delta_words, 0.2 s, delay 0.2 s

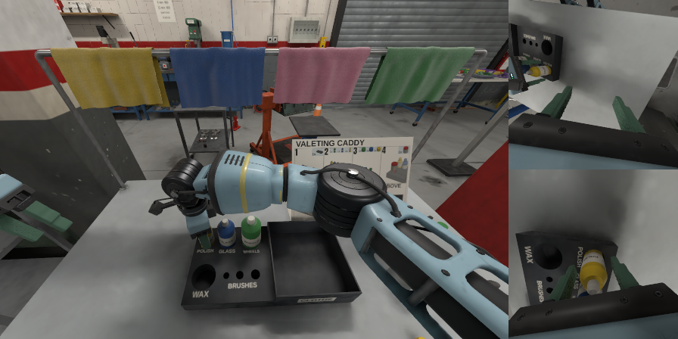R -144 446 270, 1 100 0, -39 0 92, 62. L -426 312 199, 36 93 3, -93 36 -5, 75. Base. Camera 1334, 0 62 79, 100 0 0

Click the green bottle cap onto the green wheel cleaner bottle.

R up 4 tipaway 0 L right 0 B500500500
